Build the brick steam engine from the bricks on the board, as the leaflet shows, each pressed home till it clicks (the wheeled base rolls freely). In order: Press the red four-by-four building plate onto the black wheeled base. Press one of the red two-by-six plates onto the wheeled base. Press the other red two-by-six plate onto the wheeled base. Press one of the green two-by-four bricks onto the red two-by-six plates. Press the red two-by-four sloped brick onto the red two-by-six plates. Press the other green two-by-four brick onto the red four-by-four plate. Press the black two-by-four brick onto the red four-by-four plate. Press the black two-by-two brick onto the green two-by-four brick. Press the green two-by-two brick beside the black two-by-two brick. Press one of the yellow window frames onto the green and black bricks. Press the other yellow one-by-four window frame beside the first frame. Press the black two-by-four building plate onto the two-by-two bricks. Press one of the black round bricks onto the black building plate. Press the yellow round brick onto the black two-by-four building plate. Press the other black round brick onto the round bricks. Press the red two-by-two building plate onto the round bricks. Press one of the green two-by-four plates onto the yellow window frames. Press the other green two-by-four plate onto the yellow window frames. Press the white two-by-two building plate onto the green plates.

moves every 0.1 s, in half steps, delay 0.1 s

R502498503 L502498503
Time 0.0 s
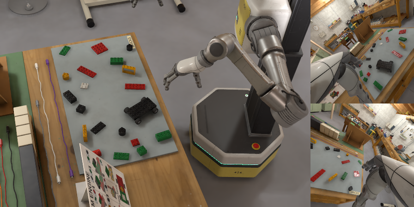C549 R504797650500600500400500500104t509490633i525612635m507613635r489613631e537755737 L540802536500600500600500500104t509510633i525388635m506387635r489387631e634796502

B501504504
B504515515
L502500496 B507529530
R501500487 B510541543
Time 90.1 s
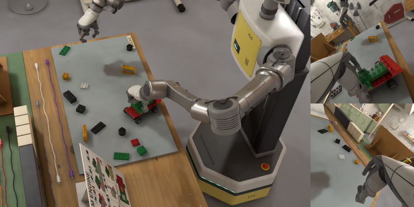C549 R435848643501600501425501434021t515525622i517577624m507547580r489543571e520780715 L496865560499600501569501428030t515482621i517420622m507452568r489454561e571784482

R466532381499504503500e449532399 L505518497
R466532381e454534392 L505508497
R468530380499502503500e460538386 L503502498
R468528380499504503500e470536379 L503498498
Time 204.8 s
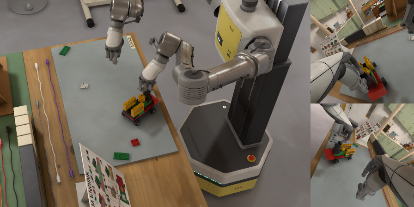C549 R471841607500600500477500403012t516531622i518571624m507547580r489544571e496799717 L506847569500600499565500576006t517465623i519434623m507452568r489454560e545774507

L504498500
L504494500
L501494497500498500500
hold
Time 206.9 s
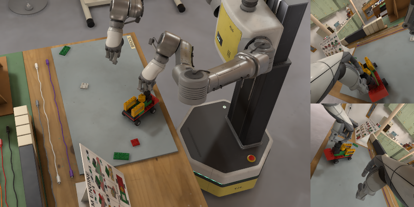C549 R471841607500600500477500403012t516531622i518571624m507547580r489544571e496799717 L506847568501600499564500577006t517465623i519434624m507452568r489454560e545774506

hold
hold
L503500498
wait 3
L503498501
L504498502503498501500
hold
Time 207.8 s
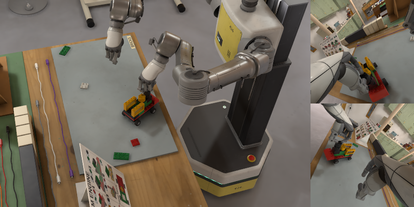C549 R471841607500600500477500403012t516531622i518571624m507547580r489544571e496799717 L506847568501600499564500577006t517465623i519434624m507452568r489454560e545774506

hold
L503500501
hold
Li500507497
L503500501
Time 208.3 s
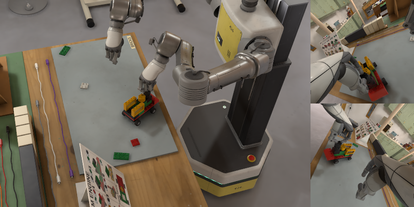C549 R471841607500600500477500403012t516531622i518571624m507547580r489544571e496799717 L506847569501600500563499577006t517465623i519434624m507452568r489454560e546774506

L503502501
hold
hold
L500498500
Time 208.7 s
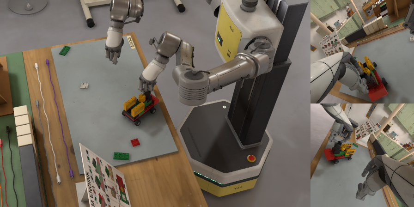C549 R471841607500600500477500403012t516531622i518571624m507547580r489544571e496799717 L506847569500600500563500577006t517465623i518434624m507452568r489454560e545774506

L500496500
hold
L503494501
hold
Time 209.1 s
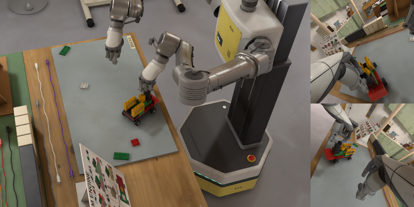C549 R471841607500600500477500403012t516531622i518571624m507547580r489544571e496799717 L506847569501600500563499577006t517465623i518434624m507452568r489454560e545774506

hold
hold
L502500499500504500500
L502500499500506500500
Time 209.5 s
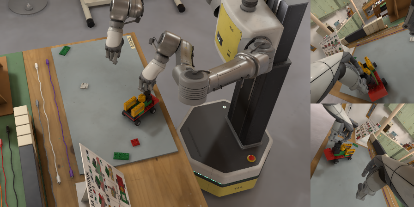C549 R471841607500600500477500403012t516531622i518571624m507547580r489544571e496799717 L506846569501600500564499577006t517465623i518434624m507452568r489454560e545774506

L502500499
L502500499501502502500
hold
L503500501
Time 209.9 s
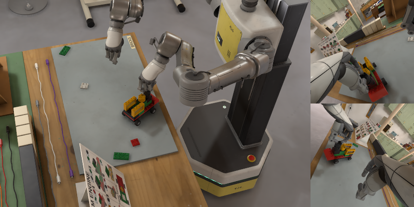C549 R471841607500600500477500403012t516531622i518571624m507547580r489544571e496799717 L506847569500600501566500575006t517465623i518434624m507452568r489454560e546775505

hold
L503500501
L502502499
hold
hold
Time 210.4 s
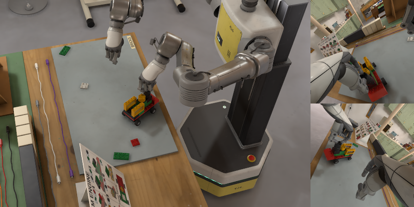C549 R471841607500600500477500403012t516531622i518571624m507547580r489544571e496799717 L506847569500600501566500575006t517465623i518434624m507452568r489454560e546775505

hold
L503508501
L503516501
L502522499
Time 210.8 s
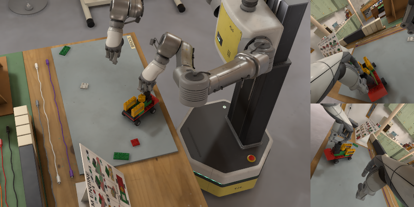C549 R471841607500600500477500403012t516531622i518571624m507547580r489544571e496799717 L506847569500600501566500575006t517465623i518434623m507452568r489454560e546775505

L503526498
L504524500
L504520500
L502510499
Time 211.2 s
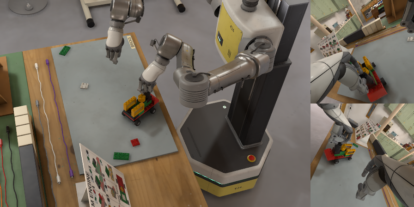C549 R471841607500600500477500403012t516531622i518571624m507547580r489544571e496799717 L506849569499600501566500575006t517465621i519434622m507452568r489454560e546777505

L502498499e499492506
L503496498499500498500
L504498500
hold
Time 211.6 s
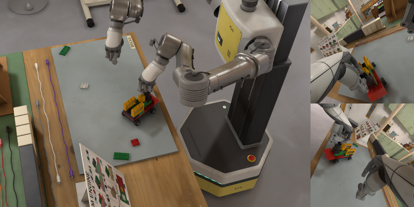C549 R471842607500600500477500403012t516531622i518571624m507547580r489544571e496799717 L505848569500600500566500575006t517465623i518434623m507452568r489454560e546775505

hold
hold
R502498499
Rt500497500i500503500 Lt501495498i501505498
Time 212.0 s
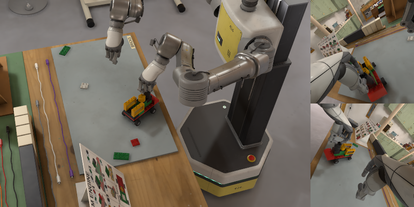C549 R471841607500600500477500403012t516531622i518571624m507547580r489544571e496799717 L506848569500600500566500575006t517465623i518434623m507452568r489454560e546775506

R502496499t499494500i499506499 L502498499t500499500i500501500
Rt499493500i499506499 L502496499t500501500i500499500
L503492501
R505500490 L502482496t500502500i500498500
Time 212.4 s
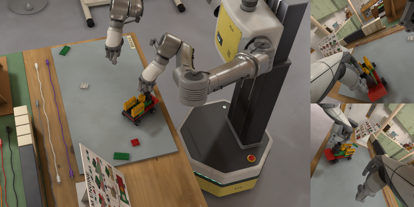C549 R471841607500600500477500403019t516526622i517576623m507547580r489544571e496799717 L506848569500600500566500575006t517465623i518434623m507452568r489454560e546775506

R511504469500496500500 L499468487500502500500i500498500
R519508440500492500500 L494458468500508500500t499504500i499497500m500501504r500502504
R525512410500488500500 L487450439500516500500m500502507r500501506
R531514390501484502500 L481444415500524500500t500502499m500502508r500501507
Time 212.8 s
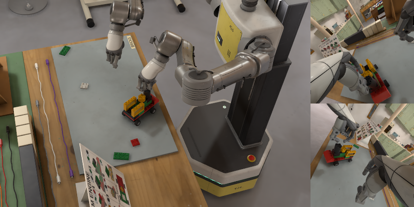C549 R473842601500600500480500402022t515524622i517578623m507547580r489544571e494801711 L505842566500600500568500574010t517467623i518431623m507452569r489454561e550771502

R535516377501480502500 L477442401500532500500i500499500m500500507r500501506
R536516372498478501500e480512377 L476442396501538502500m500499505r500501505e617482427
R536518372498476501500 L474442393501544502500r500501503
R536516375498474501500 L474442393501546502500
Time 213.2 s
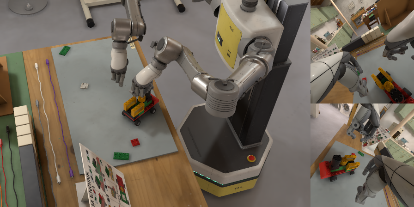C549 R480846572501600501496501400022t515524622i517578623m507547580r489544571e488804681 L499829543501600500585499553012t516469622i518429624m507453579r489456570e578766484

R536516375498474501500 L474442393501548502500
R535516373497474502500 L473442396501548502500
R533516374497474502500 L473442396499546503500
R533524378498476501500 L473442396499544503500
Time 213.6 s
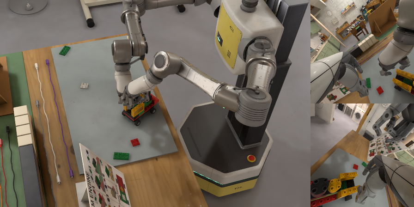C549 R487850548500600501513501401022t515524622i517578623m507547580r489544571e490805659 L494819523501600500597499524012t516469622i518429624m507453580r489457571e593765478

R532538387498480501500 L473442399501538502500e521490499
R525554410497484502500 L475446409500532500500e502488503
R516570444497488502500 L480454425498526501500
R507570474497492502500 L485464443498518501500
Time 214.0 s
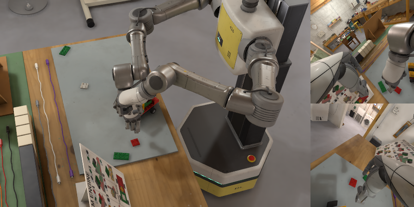C549 R493858524501600501529501404022t515524622i517578623m507547580r489544571e500808633 L488807500501600501600499496012t516469622i518429624m507453580r489457571e599762478

R503554493 L489474462498510501500
R501534502 L495482477498506501500
L499490491
R502502503
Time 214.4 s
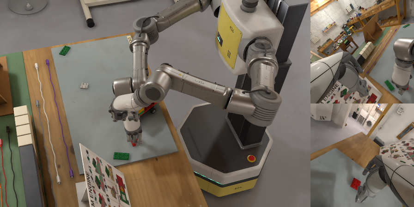C549 R494870520500600500532500405022t515524622i517578623m507547580r489544571e504815628 L486802491500600501599500486012t516469622i518429624m507453580r489457571e598762478

hold
hold
hold
hold
L502498506
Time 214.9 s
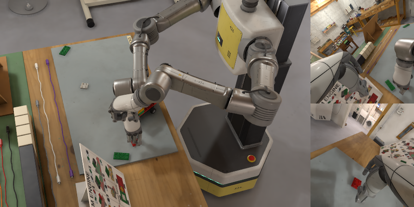C549 R494871520500600500532500405022t515524622i517578623m507547580r489544571e504816628 L486801490500600500599500486012t516469622i518429624m507453580r489457571e598762478

hold
hold
hold
R502508503t500504500i500497500e503500491
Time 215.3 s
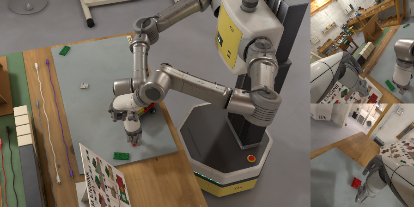C549 R494871520500600500532500405022t515524622i517578623m507547580r489544571e504816628 L486801491500600500599500486012t516469622i518429624m507453580r489457571e598762478

R502520503t501505500i501496500
R502522503t501505500i501496500
R502518503t501505500i501496500
R502512503t501505500i500496500
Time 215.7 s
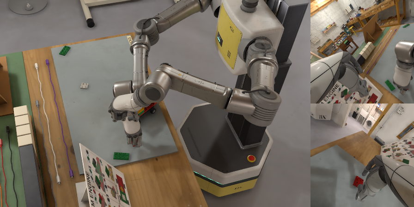C549 R494875520500600500532500405014t516529622i518573623m507547580r489544571e505817628 L486801490500600500599500486012t516469622i518429624m507453580r489457571e598762478

R502510503t501505500i500496500
R500506504t501505500i500496500
Rt501505500i501496500
Rt500501500i500501500
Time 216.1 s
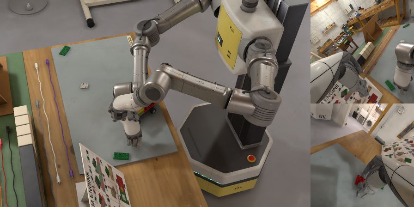C549 R494877520500600500532500405008t517534622i518569623m507547580r489544571e505818628 L486801491500600500599500486012t516469622i518429624m507453580r489457571e598762478

R501500502t500503499i500497499
Rt501506498i501494498m500500497r500500497
Rt500508497i501492497
R502496503t500508497m500500496r500500497
R502480503t501509497m500500497r500500497
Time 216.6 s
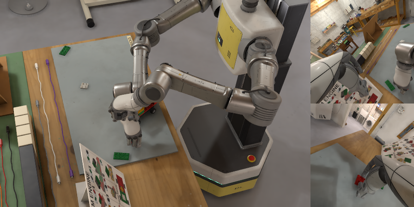C549 R494877520500600500532500405007t517534622i518569623m507547577r489544569e505818628 L486801491500600500599500486012t516469622i518429624m507453580r489457571e598762478

R502456503500502500500t500507498i501494498m500500497r500500497
R502428503500514500500t500507498m500500497r500500497
R503408505500528500500t500507498m500500497r500501497 L502496503
R505394518500544500500t500507498m500500497r500501497e469440537
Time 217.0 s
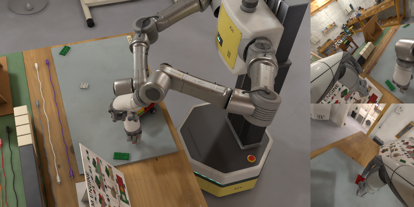C549 R494869520500600500528500404005t517536622i518567623m507547573r489544565e503814630 L485801490500600500599500486012t516469622i518429624m507453580r489457571e598762478

R511394538500554500500
R518416569500562500500t500507498m500501497r500501498
R524444596500566500500
R528468613499568498500
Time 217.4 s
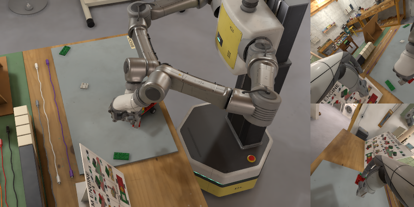C549 R496848528499600500490500400005t517537622i518567623m507547570r489545562e495803642 L486801490500600500599500486012t516469622i518429624m507453580r489457571e598762478

R530482616501568497500t500506497m500501499r499501499
R529488615502562499500
R527490609504554500500
R524496592504540500500
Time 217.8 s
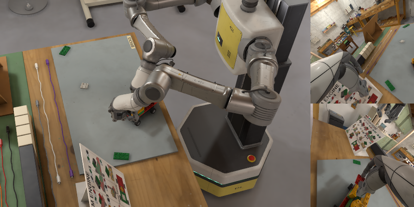C549 R501843552499600498445498417005t517537622i518567623m507549568r489546561e490803659 L485801491500600500599500486012t516469622i518429624m507453580r489457571e598762478

R520500575503528498500
R513508553503516498500
R507514533504506500500t500506498i501493497
R504510514504502500500
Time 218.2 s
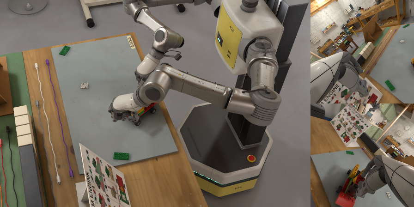C549 R505843568499600498427499431005t517536622i518568623m507549568r488547560e489805668 L486801491500600500599500486012t516469622i518429624m507453580r489457571e598762478

R503504505
hold
hold
R503502505498496504500
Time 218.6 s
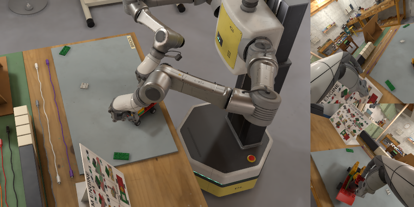C549 R506844569500600500427500432005t517536622i518567623m507549568r488547560e489805668 L486801490500600500599500486012t516469622i518429624m507453580r489457571e598762478

R504506507494492506500
R503508505496494505500
R502506503t500506498
hold
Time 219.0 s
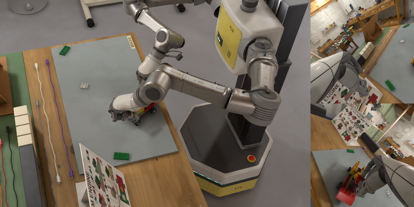C549 R506846570497600498429496429005t517536622i518567623m507549568r488547560e489807670 L485801491500600500599500486012t516469622i518429624m507453580r489457571e598762478

R501502502t500506498
R501502502t500506498
Rt500506498
Rt500506498
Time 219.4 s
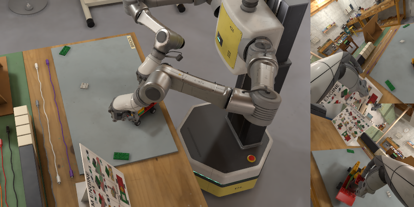C549 R506846570496600498429496429006t517536622i518567623m507549568r488547560e489808670 L486801490500600500599500486012t516469622i518429624m507453580r489457571e598762478

Rt500506498
Rt500506498 L500500504t500502500i500498500
R502510503t500506498 L500518507t499506500i499494500
R502518503t500506498 L498542511500498500500t499509500i499491500
R501522502t500507499 L495572515500496500500t498510501i498490500
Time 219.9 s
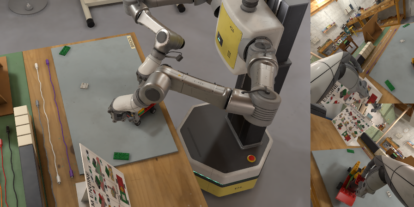C549 R506847570496600498429496429006t517536621i518567623m507549568r488547560e489808670 L485804491500600500599500486018t516473622i517425624m507453580r489457571e597763478

R501524502t500507499 L494598520500496500500i499494500e491526494
R501524502 L492616522500494500500e487530494
L491622523500494500500
R502510503 L492626524500492500500
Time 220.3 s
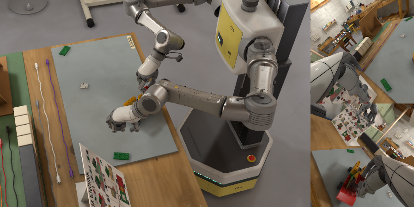C549 R506847570496600497429495429006t517536620i518568622m507549568r488547560e489809670 L484826495500600500599500490030t514481623i516417624m507453580r489457571e596768477

R502498503 L492626524501492502500
R501498502 L492624524501494502500
L494616523499494503500e467560500
L495600522e472552501
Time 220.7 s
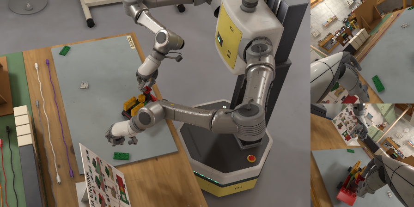C549 R506847569497600498429496429005t517537622i518568623m507549568r488547560e489809670 L482853500501600501600499495030t514482623i516417624m507453580r489457571e591779475

L496582519499496503500e473554503
R502500503 L499560513
L500542507
L500520504500500500500
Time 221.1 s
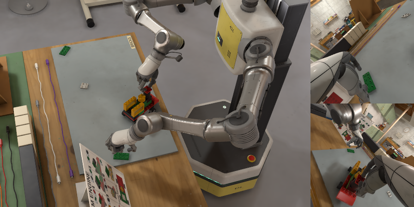C549 R506847570497600498429496429005t517537622i518568623m507549568r488547560e489808670 L481869503500600500600500497030t514482623i516417624m507453580r489457571e587790475

hold
hold
hold
hold
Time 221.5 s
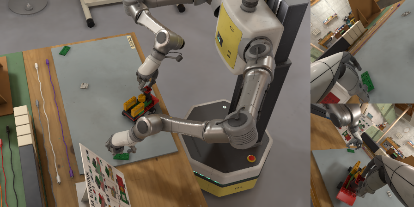C549 R506847570497600498429496429005t517537622i518568623m507549568r488547560e489808670 L481871503500600500600500497030t514482623i516417624m507453580r489457571e586791475

hold
Rt500507498 L500498500
hold
hold
